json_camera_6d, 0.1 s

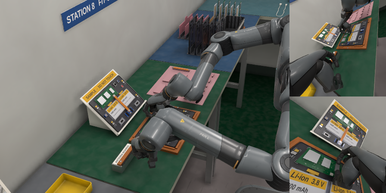R 46 92 1450, 3 84 54, -81 -30 51, 9, tips 17 28 107, 25 62 109, 6 45 64, -14 43 57. L 10 217 1142, 5 84 54, 42 47 -78, 9, tips 17 -28 107, 26 -64 109, 6 -44 74, -13 -40 66. Base. Camera 869, -5 -85 -53
{"right": {"position": [0.046, 0.092, 1.450], "rotation": [-0.587, 0.451, -0.672, -0.809, -0.296, 0.508], "gripper": 0.009, "thumb": [0.017, 0.028, 0.107], "index": [0.025, 0.062, 0.109], "middle": [0.006, 0.045, 0.064], "ring": [-0.014, 0.043, 0.057]}, "left": {"position": [0.010, 0.217, 1.142], "rotation": [0.907, -0.262, 0.328, 0.417, 0.472, -0.777], "gripper": 0.009, "thumb": [0.017, -0.028, 0.107], "index": [0.026, -0.064, 0.109], "middle": [0.006, -0.044, 0.074], "ring": [-0.013, -0.040, 0.066]}, "base": [0.000, 0.000, 0.000]}

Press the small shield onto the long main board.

{"right": {"position": [0.049, 0.109, 1.461], "rotation": [-0.587, 0.459, -0.667, -0.808, -0.287, 0.514], "gripper": 0.000, "thumb": [0.019, 0.042, 0.102], "index": [0.024, 0.049, 0.102], "middle": [0.006, 0.045, 0.064], "ring": [-0.014, 0.043, 0.057]}, "left": {"position": [0.008, 0.218, 1.143], "rotation": [0.907, -0.265, 0.327, 0.417, 0.471, -0.777], "gripper": 0.010, "thumb": [0.017, -0.028, 0.107], "index": [0.026, -0.064, 0.109], "middle": [0.006, -0.044, 0.075], "ring": [-0.013, -0.040, 0.066]}, "base": [0.000, 0.000, 0.000]}
